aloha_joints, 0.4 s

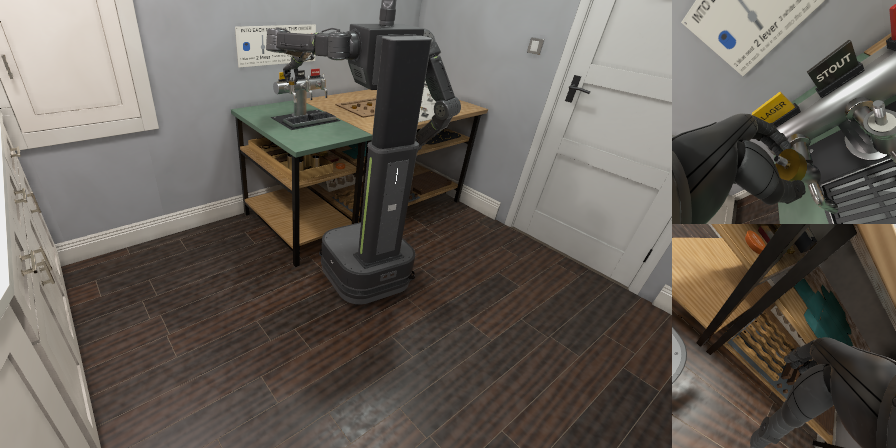R joints -40 13 0 85 0 -12 0, 164 -299 601, -7 -18 -98, 99 13 -10, 81, tips 13 -10 103, 18 89 104, 3 90 105, -11 90 102, -24 88 86. L joints 88 39 -103 90 50 -69 87, 619 204 994, 0 0 -100, -92 -39 0, 38, tips 13 -14 104, 20 -65 105, 6 -65 105, -8 -34 55, -18 -32 50. Torso joints 800. Base. Camera -1463 990 1515, 74 -39 -55, -44 -90 5
[1.532, 0.683, -1.794, 1.575, 0.873, -1.210, 1.511, 0.47, 0.013, -0.014, 0.104, 0.020, -0.065, 0.105, 0.006, -0.065, 0.105, -0.008, -0.034, 0.055, -0.018, -0.032, 0.050, -0.704, 0.227, 0.000, 1.475, 0.003, -0.210, -0.008, 1.00, 0.013, -0.010, 0.103, 0.018, 0.089, 0.104, 0.003, 0.090, 0.105, -0.011, 0.090, 0.102, -0.024, 0.088, 0.086, 0.800, 0.000, 0.000, 0.000]

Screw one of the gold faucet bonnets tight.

[1.532, 0.683, -1.794, 1.575, 0.874, -1.211, 1.509, 0.18, 0.014, -0.038, 0.099, 0.019, -0.050, 0.103, 0.005, -0.050, 0.102, -0.008, -0.034, 0.053, -0.018, -0.032, 0.048, -0.704, 0.226, 0.000, 1.475, 0.003, -0.210, -0.008, 1.00, 0.013, -0.010, 0.103, 0.018, 0.089, 0.104, 0.003, 0.090, 0.105, -0.011, 0.090, 0.102, -0.024, 0.088, 0.086, 0.800, 0.000, 0.000, 0.000]
